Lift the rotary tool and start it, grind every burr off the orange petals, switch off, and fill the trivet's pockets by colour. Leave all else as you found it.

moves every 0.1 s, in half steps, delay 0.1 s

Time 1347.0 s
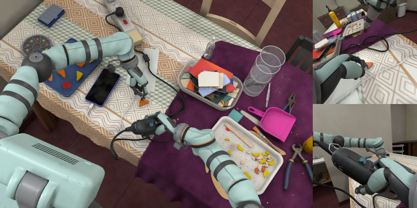C564 R513757348415551487474481594013t508514606i516545602m504534592e575708270 L504783394477592469406487531000t528435580i519426605m505466554e430725383

R528478458 L504492489510470499500i504486498e480482507
R510490487 Li503490498
Li502490497
R500498500499498498500
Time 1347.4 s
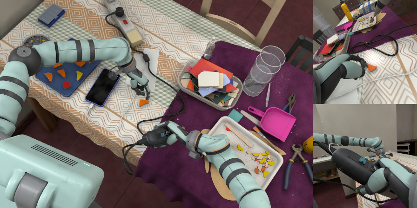C564 R520753339416551480467482592013t508515606i516545602m504534592e577703264 L506781392482594472402485510000t528435580i523414604m505466554e423720385

hold
R500494494 L499496496501496502500
R507490486499498498500 L504496492507476502500
R513486481499496498500 L508494488514456501500
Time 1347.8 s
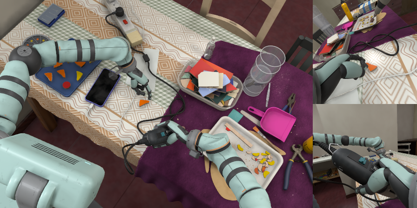C564 R520753339417551479466483592013t508515606i516545602m504534592e577703264 L506781393482594472402484508000t528435580i524408602m505466554e423720385

R508488485 L511492485518446500500
L511492485518444500500
R500496497 L511494485517444499500
L514494486517446499500
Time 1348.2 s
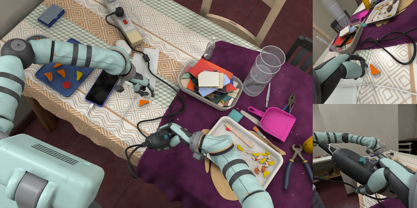C564 R522752337417551477464483592013t508515606i516545602m504534592e578701262 L508781390491597479406484470000t528435580i524408602m505466554e420712386

L514492486516446500500
L514492486517444499500
L512492487518442500500
L512492487518444500500
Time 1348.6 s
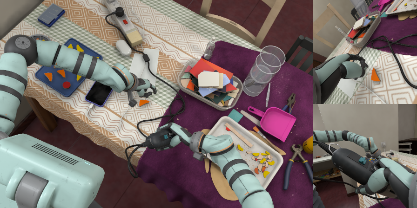C564 R522752337417551477464483592013t508515606i516545602m504534592e578701262 L512780388499600491430492429000t528435580i524408602m505466554e427709385

L511492488514456498500
L509494489510468499500
L503496495506482500500
hold
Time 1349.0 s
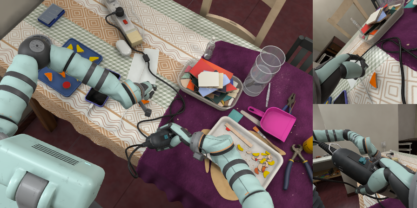C564 R522752337417551477464483592013t508515606i516545602m504534592e578701262 L515779386501600499453500412000t528435580i524408602m505466554e434709384

L497498497
L497498497
hold
hold
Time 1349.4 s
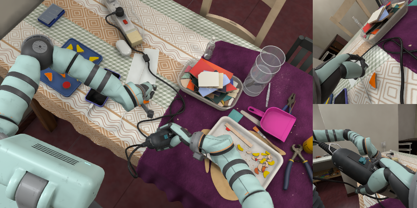C564 R522752337417551477464483592013t508515606i516545602m504534592e578701262 L515779386500600500455501411000t528435580i524408602m505466554e435709384

hold
R499494496
hold
hold
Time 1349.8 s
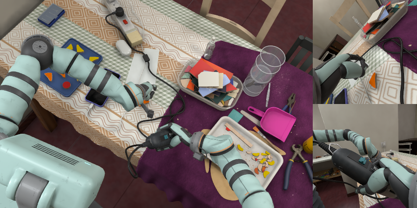C564 R522752336417551477464483592013t508515606i516545602m504534592e578701262 L515779386500600500455500411000t528435580i524408602m505466554e435709384

hold
hold
L505496509500490500500
L514498520500478500500
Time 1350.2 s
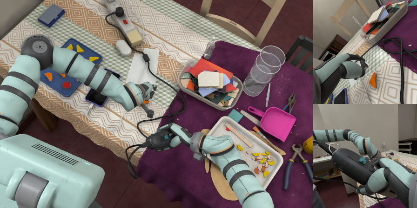C564 R522752336417551477464483592013t508515606i516545602m504534592e578701262 L515779386500600500455500411000t528435580i524408602m505466554e435709384

R499496498 L526498533500466500500
L531496542500458500500
L525496536501464502500
L518496524501474502500
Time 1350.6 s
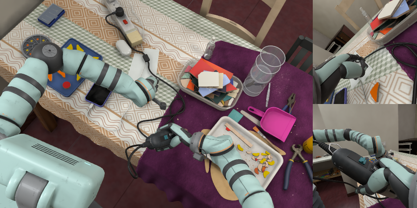C564 R522752336417551477464483592013t508515606i516545602m504534592e578701262 L520779393500600499477499403000t528435580i524408602m505466554e444711381

L508496512502486499500
hold
hold
L496496498500500500500
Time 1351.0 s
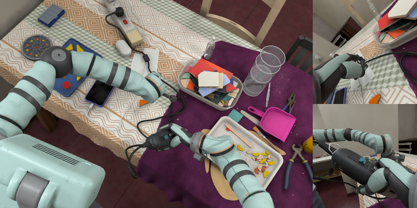C564 R522752336417551477464483592013t508515606i516545602m504534592e578701262 L523779397500600500489500401000t528435580i524408602m505466554e448711379

hold
L499496498
L496496498499506498500
L493496498497514500500
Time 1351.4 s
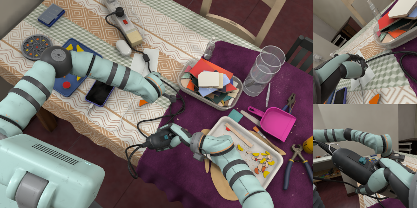C564 R522752336417551477464483592013t508515606i516545602m504534592e578701262 L522779397500600500490500401000t528435580i524408602m505466554e448711379

L486498499493526498500
L480500498489540496500e452500517
L476498499487550498500
L476498499485552497500
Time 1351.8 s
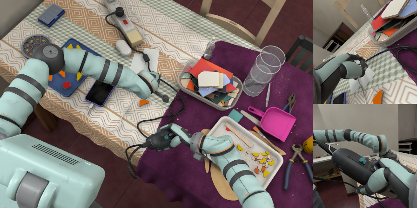C564 R522752336417551477464483592013t508515606i516545602m504534592e578701262 L520780397500600495470495405000t528435580i524408602m505466554e441711382

L476500499485552497500
L476500499486554496500
L476498499486554496500
L476500499486554496500
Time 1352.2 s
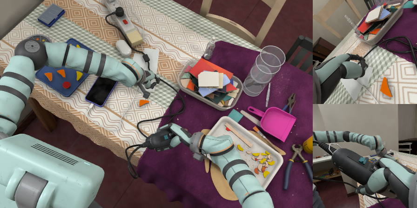C564 R522752336417551477464483592013t508515606i516545602m504534592e578701262 L515780396497599483431486429000t528435580i524408602m505466554e426713385

L476500499485554497500
L477498498485554497500
L477500498486554496500
L479500497486554496500
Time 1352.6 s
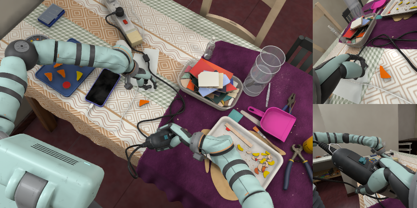C564 R522752336417551477464483592013t508515606i516545602m504534592e578701262 L510781396491596475409482463000t528435580i524408602m505466554e421717385

L479500497485554497500
L476500497485554497500
L478500495486554496500
L480500496486552496500
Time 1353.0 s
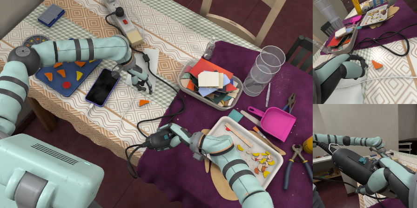C564 R522752336417551477464483592013t508515606i516545602m504534592e578701262 L505781396483594470402482500000t528435580i524408602m505466554e423722384

L485498497490540498500
L489498496494526500500
L493496495497514500500
hold
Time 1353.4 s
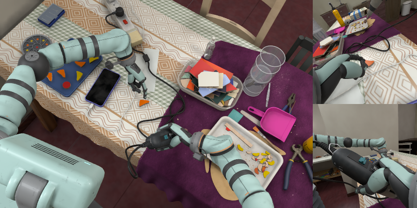C564 R522752336417551477464483592013t508515606i516545602m504534592e578701262 L502782396476592469406486530000t528435580i524408602m505466554e429725383

hold
hold
R495496504 L497506497
R491498511 L499514496
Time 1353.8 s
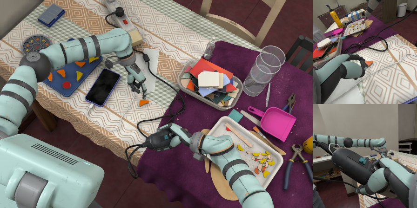C564 R522752336417551477464483592013t508515606i516545602m504534592e578702262 L502782396475592469406486533000t528435580i524408602m505466554e430726382

R484502521503500500500 L499516496
R479504531504500502500 L499514496
R476504534503500503500 L497514497
R474506535 L497512497
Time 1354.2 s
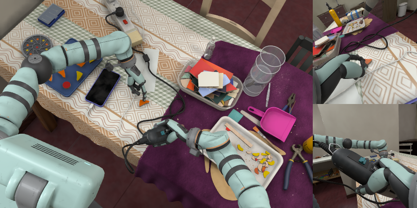C564 R518753342417550477464481591013t508515606i516545602m504534592e575705269 L502786396476592468406486532000t528435580i525407601m505466554e431728382

R476508536504502502500 L497514497i499502501
R477506538504502502500 L499514496i498502501
R477506538504502502500 L498514494
R477508538 Li496503502
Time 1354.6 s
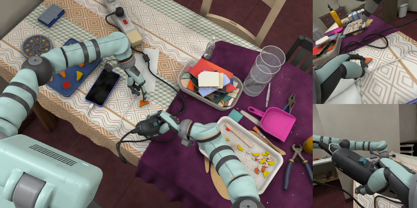C564 R513755351416549478464479591013t508515606i516545602m504534592e571710277 L502787396478592467406489532000t528435580i527405601m505466554e431729381

R477508538503500503500 Li496504502
R476506536503500503500 Li495505503
R477506535504502502500 Li495508503
R479504531 Li494508503
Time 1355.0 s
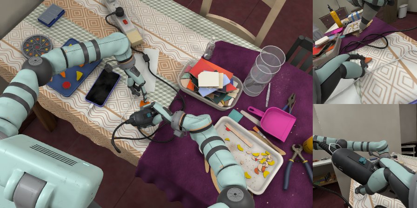C564 R508758358415547479465477591013t508515606i516545602m504534592e567714282 L502787396478592467406489532000t528435580i529403600m505466554e431729381

R483504523 L497508497i493510504
R486504514 Li493509504
R490504506 Li492509504
R493504504 Li492510504
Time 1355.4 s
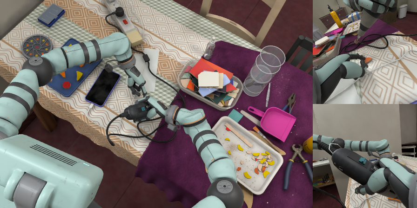C564 R504760364414547480465476591013t508515606i516545602m504534592e562717287 L502787396478592467406489533000t528435580i529404600m505466554e431729381

R491504505 Li491511504
R491504505
R493504504 Li491512504
R493504504 Li490513504
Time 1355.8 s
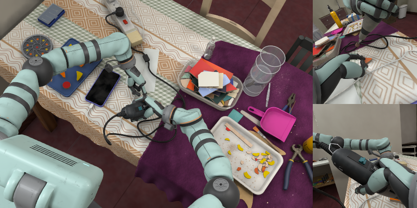C564 R502762365414547480466475591013t508515606i516545602m504534592e560719289 L502787395478592467406489533000t528435580i528404600m505466554e431729381

R491504505 Li490514504
R491506505 Li490514504
R491506505 Li490514504
R491504505 Li489514504
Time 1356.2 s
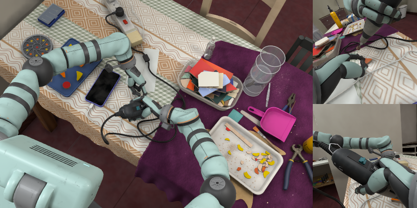C564 R500764366414547480466475591013t508515606i516545602m504534592e558721290 L503787395478592467406490533000t528435580i526405601m505466554e431729381

R491504505 Li489515504
R491504505
R495502504
R497500503 Li490516505
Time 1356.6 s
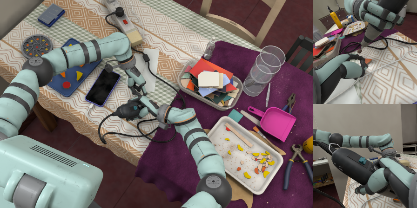C564 R498766368414547480466475591013t508515606i516545602m504534592e556722292 L503786395478592467406490533000t528435580i525405601m505466554e431729381

hold
Li490517505
hold
Li490517504
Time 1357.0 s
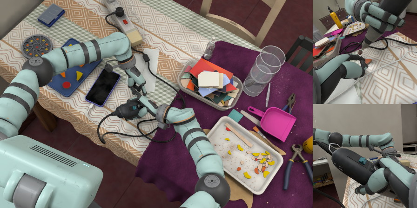C564 R498766368414547480466475591013t508515606i516545602m504534592e556722292 L503786395479592467406490533000t528435580i525406602m505466554e431729381

Li490517504
hold
R501496502
hold
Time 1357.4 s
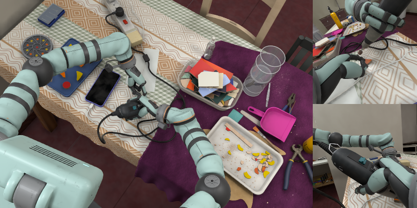C564 R498766368414547480466475591013t508515606i516545602m504534592e556722292 L503786395479592467406490533000t528435580i524407602m505466554e431729381

hold
hold
hold
R497500505500502500500
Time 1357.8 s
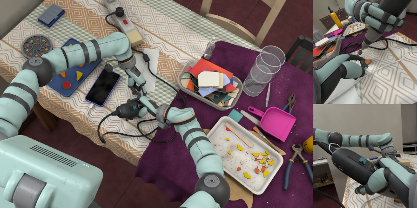C564 R498766368414547480466475591013t508515606i516545602m504534592e556722292 L503786395479592467406490533000t528435580i524407602m505466554e431729381

R492504509500506500500 Li491517503
R489506512502508499500
R488508510502508499500 Li492517503
R489506509499506498500
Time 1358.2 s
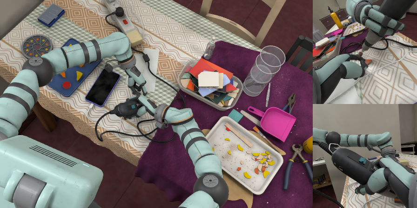C564 R497768370413547484469475592013t508515606i516545602m504534592e555724292 L503786395479592467406490533000t528435580i524407602m505466554e431729381

R491502505 Li492517504
R494500502 Li492518504
hold
R498498501
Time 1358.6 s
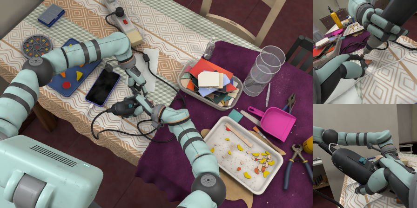C564 R495769371413547485471476593013t508514606i516545602m504534592e554725293 L503786395479592467406490533000t528435580i523408602m505466554e431729381

hold
hold
Li494515503
hold
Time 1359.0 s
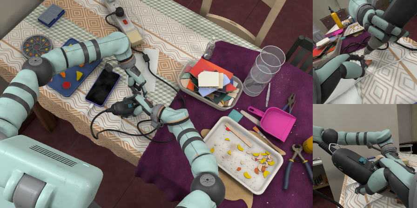C564 R494770371413547486471476593013t508515606i516545602m504534592e554725293 L503786395479592467406490533000t528435580i523409602m505466554e431729381

hold
R502496499502498499500
R502496499502496499500
R502496499500496500500 Li495514503
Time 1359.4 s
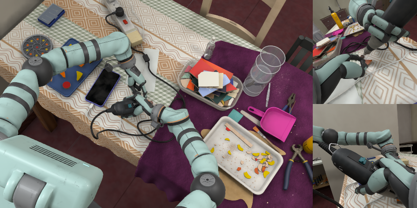C564 R494770371413547485471475592013t508515606i516545602m504534592e553725293 L503786395479592467406490533000t528435580i523409602m505466554e431729381

R502496499500496500500
R504496499499494498500 Li495512503
R504496499499494498500
hold
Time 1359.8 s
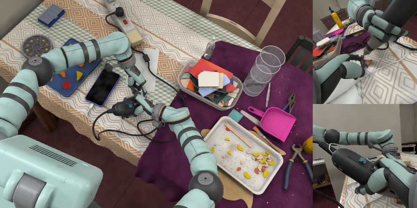C564 R495770371414547481467475591013t508514606i516545602m504534592e552725294 L503786396479592467406490532000t528435580i523410603m505466554e431729381

Li495512503
Li495511503
Li496511503
Li496510503
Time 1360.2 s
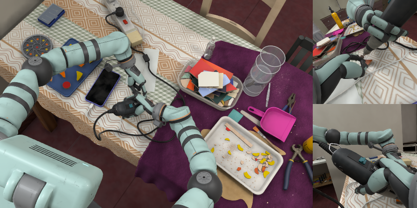C564 R495770371414547481466476591013t509514606i516545602m504534592e552725294 L503786396479592467406490532000t528435580i523410603m505466554e431729381

hold
R502496499500498500500 Li496509503
R503496497500496500500
R502496496502496499500
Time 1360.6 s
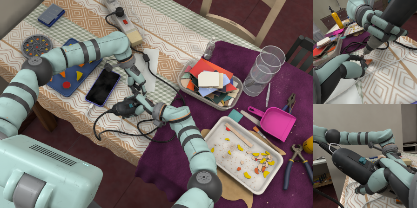C564 R495770371414547480466476591013t509514606i516545602m504534592e552725295 L503786396479592467406490532000t528435580i524410603m505466554e431729381

R502494496502496499500
R503494497500496500500 Li495510502
R503496497500496500500
hold
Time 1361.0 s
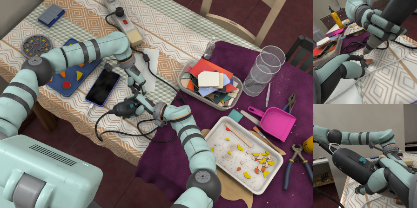C564 R496769371415547478463475590013t509514606i516545602m504534592e551725295 L503786396479592467406490532000t528435580i524409603m505466554e431729381

R503496497500498500500 Li495508502
hold
hold
Li495508502
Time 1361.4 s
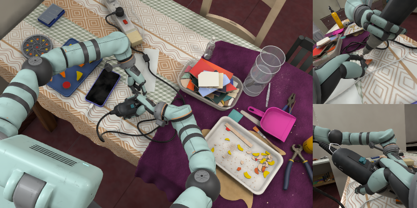C564 R496769370415547477462475589013t509514606i516545602m504534592e551725295 L503786396479592467406490532000t528435580i524409602m505466554e431729381

Li494507502
hold
hold
hold
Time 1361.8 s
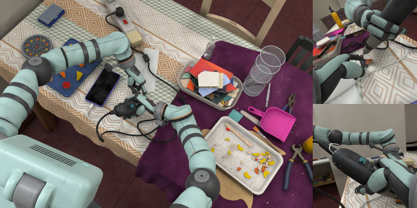C564 R496769370415547477462475589013t509514606i516545602m504534592e551725295 L502786396479592467406490532000t528435580i524409602m505466554e431729381

hold
R499496498502498499500
hold
Li494507502
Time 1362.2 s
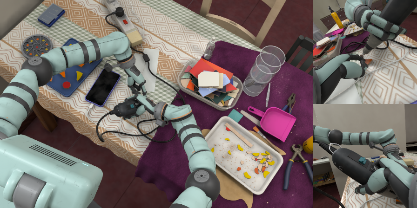C564 R496770370415547477462475589013t509514606i516545602m504534592e550725295 L502786396479592467406490532000t528435580i524409602m505466554e431729381

hold
R502494499 Li494506502
hold
hold
